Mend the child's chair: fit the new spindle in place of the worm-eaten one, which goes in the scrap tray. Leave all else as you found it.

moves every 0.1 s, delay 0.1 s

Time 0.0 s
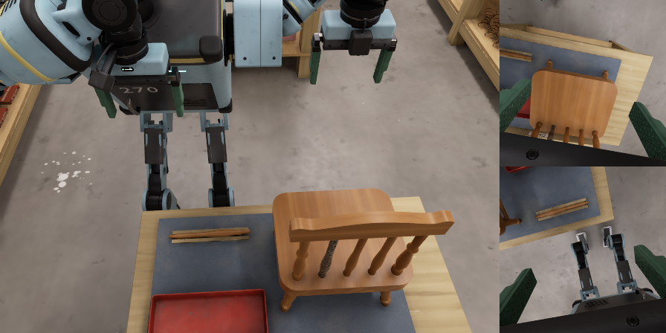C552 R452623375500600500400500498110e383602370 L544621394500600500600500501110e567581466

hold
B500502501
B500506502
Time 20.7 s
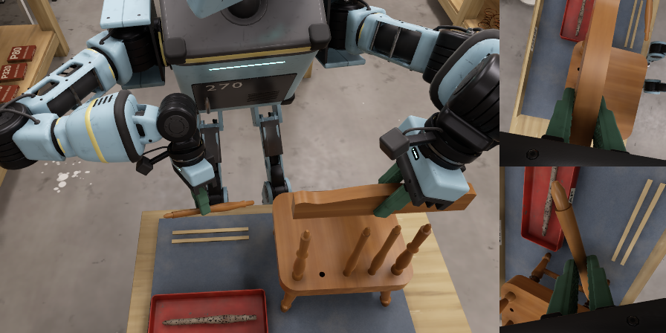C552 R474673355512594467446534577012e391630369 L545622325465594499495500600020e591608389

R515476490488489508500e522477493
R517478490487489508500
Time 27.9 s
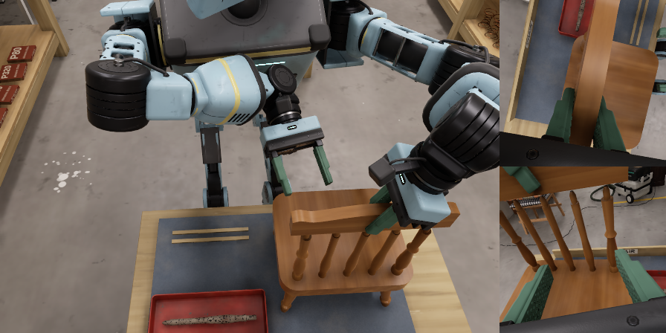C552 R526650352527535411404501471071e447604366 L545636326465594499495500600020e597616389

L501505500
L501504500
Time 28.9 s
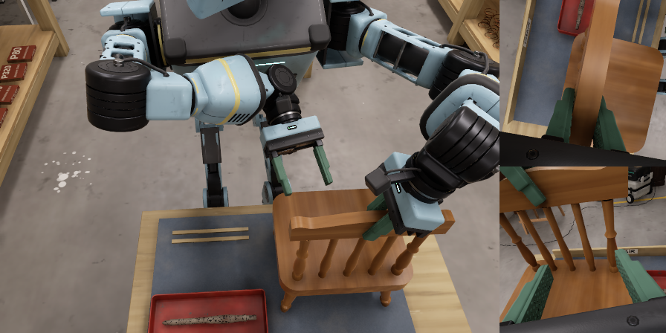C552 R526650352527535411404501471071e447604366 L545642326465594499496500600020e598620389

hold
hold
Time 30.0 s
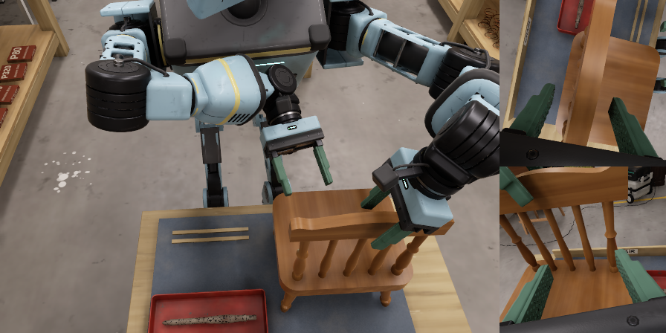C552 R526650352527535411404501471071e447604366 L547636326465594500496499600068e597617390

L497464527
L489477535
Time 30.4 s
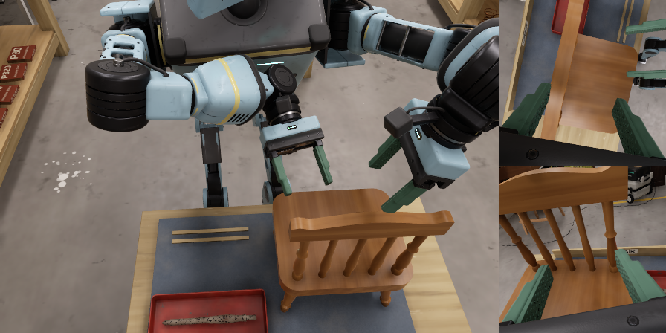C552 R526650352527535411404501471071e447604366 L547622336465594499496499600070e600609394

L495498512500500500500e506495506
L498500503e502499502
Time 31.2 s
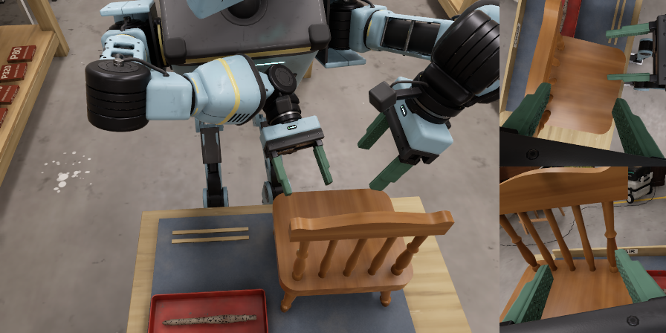C552 R526650352527535411404501471071e447604366 L545620342465594499496500600070e603607397

hold
hold
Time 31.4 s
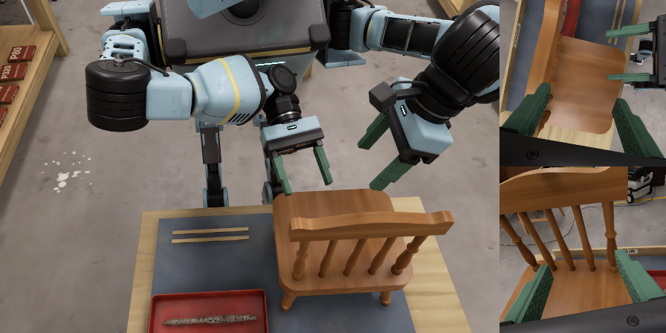C552 R526650352527535411404501471071e447604366 L545620342465594499496499600070e603607397

hold
hold
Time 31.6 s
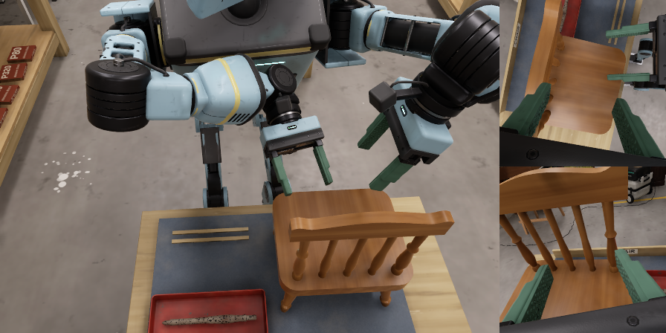C552 R526650352527535411404501471071e447604366 L545620342465594499496499600070e603607397

done
